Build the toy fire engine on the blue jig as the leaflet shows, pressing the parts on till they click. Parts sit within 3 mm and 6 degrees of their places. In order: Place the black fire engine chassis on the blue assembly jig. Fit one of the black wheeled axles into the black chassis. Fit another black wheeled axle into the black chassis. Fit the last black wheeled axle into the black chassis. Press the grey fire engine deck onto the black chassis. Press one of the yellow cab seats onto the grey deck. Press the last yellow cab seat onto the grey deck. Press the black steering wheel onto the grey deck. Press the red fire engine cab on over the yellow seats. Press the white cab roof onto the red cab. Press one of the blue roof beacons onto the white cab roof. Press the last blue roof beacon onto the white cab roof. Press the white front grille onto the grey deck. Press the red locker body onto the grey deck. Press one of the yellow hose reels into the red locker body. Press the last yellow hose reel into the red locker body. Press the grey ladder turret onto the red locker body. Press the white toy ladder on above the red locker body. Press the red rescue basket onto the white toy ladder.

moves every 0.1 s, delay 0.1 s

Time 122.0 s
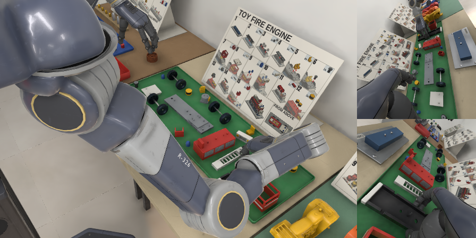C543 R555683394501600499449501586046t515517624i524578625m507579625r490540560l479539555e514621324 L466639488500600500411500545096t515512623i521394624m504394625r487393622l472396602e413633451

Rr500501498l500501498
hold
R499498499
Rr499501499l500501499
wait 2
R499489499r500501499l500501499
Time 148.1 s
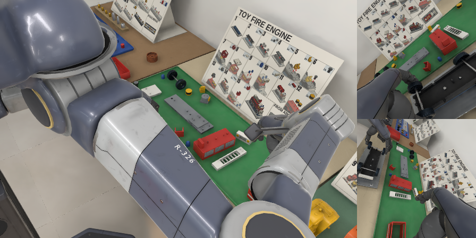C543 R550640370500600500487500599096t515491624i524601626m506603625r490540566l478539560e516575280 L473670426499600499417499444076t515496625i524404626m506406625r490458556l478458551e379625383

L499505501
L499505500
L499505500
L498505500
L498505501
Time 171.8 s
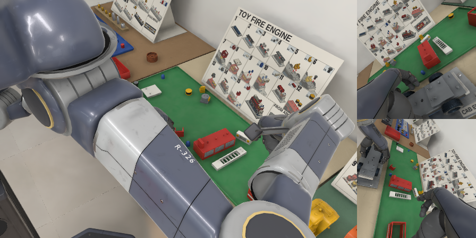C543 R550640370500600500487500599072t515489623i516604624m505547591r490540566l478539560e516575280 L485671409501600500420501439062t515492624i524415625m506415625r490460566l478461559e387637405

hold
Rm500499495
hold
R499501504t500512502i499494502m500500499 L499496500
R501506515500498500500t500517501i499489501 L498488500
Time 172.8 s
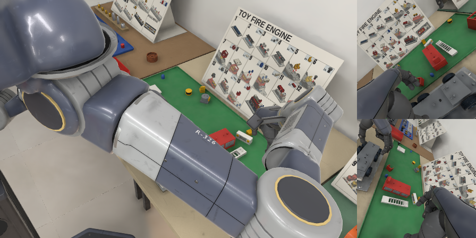C543 R553651392500600500475500597034t515515624i515584626m506544574r490540566l478539560e530582301 L482661422500600499411499455062t515492624i524415625m506415625r490460566l478461559e385636402

R506525554500492500500t500510500i500489500 L486483554500522499500
R506525553500492499500t500507500i500488500 L486482554500523499500
R507525554501492499500t500499500i500497500e506515563 L485482553501522500500
R507524552501493499500t500499500i500498500 L486482552501522500500
R506521546500494499500t500500499i500497500 L486483552500523500500
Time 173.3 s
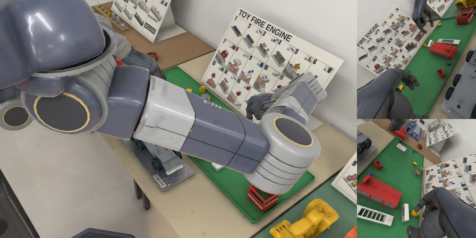C543 R557665421499600500461500592021t515522625i515573626m506544574r490540566l478539560e535592335 L475651452500600500400500494062t515492624i524415625m506415625r490460566l478461559e397639412

R504519536500495499500t501507499i501491499m500500498r500500499l501500499 L485483553500522500500
R502518522501496499500t499500500i500499500m500499500r500500501l501500500 L485483553500522500500
R500514509t500504500i500495499m500500499r499500500l500500499 L487483549500521500500
R499507502t499499500i499501500m500500501r500500501l500500501 L489484543500518501500
Rt500502499i500496499l500501500 L490487536500515501500
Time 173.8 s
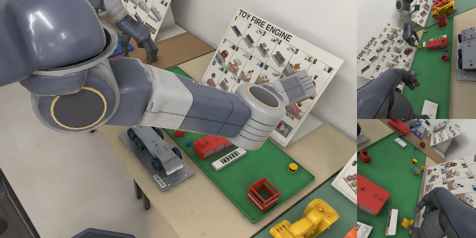C543 R558674433500600500455500589014t515526624i515567625m506543573r490540566l479539559e530596353 L467643480500600500406500534062t515492624i524415625m506415625r490460566l478461559e411637441

Rt500499500i500501500 L492490527500512500500
L494493518500508500500
L497497508
Rl500499500
hold
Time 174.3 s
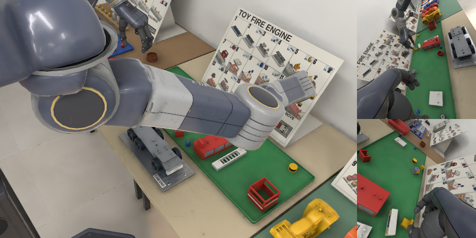C543 R558674433500600500455500590015t515525624i516568625m506543574r490540566l479540559e530596353 L465640488500600499411500545062t515492624i524415625m506415625r490460566l478461559e413633451

hold
hold
hold
R499498498 L500500498
hold
hold
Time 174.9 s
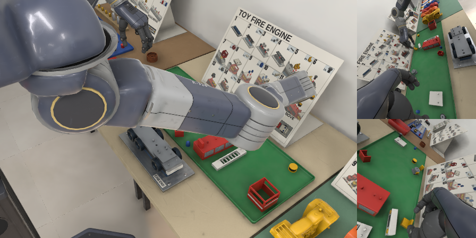C543 R559674433500600500455500590015t515525624i516568625m506543574r490540566l479539559e531596353 L465640488500600499411500545062t515492624i524415625m506415625r490460566l478461559e413633451

R500499498 L500499499
hold
hold
R499505499
R500512498500499500500
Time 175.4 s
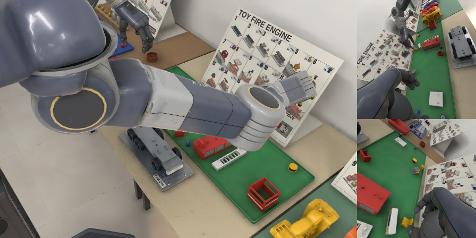C543 R559674432500600500455500590015t515525624i516568625m506543574r490540566l479539559e530596353 L465640488500600499411500545062t515492624i524415625m506415625r490460566l478461559e413633451

R499516498
R499517499t500502500i499499500
R499514499i500499500
R499509499t501507499i501494499m500500498r500500498l500501499
R498505498t500503500i500497500m500500501r499500500l500501500
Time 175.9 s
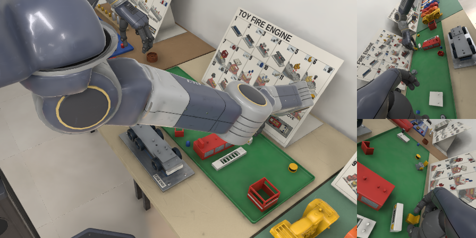C543 R559682432500600500455499589014t515527624i515567625m506543574r490540566l479539559e526599360 L465640488500600499411500545062t515492624i524415625m506415625r490460566l478461559e413633451

Rt500504499i500496499m500500499r500500499
Rt499498501i499502501m500500501r500500501l500500501
Rt500501500i500498500
R499499499t501508498i501492498m500500498r500500498l501500498
Rt501516495i502485495m500500497r500500497
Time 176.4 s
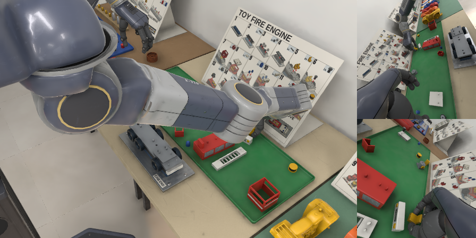C543 R559683432500600500455500589008t515530624i515564625m506543574r490540566l478539560e525600361 L465640488500600499411500545062t515492624i524415625m506415625r490460566l478461559e413633451

Ri502486495m500500497
Rm500500497r500500497l501500497
Rm500500497r500500497
Rm500500497
Rt502513496i502487496m500500497r500500497l500500498
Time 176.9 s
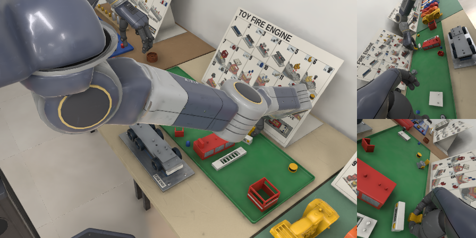C543 R559683432500600500455500589004t515533623i516561624m507544569r490540561l479540555e525600361 L465640488500600499411500545062t515492624i524415625m506415625r490460566l478461559e413633451

Rm500500497l500500498
hold
R498498498m500500497r500501498l500501498
hold
R498499498
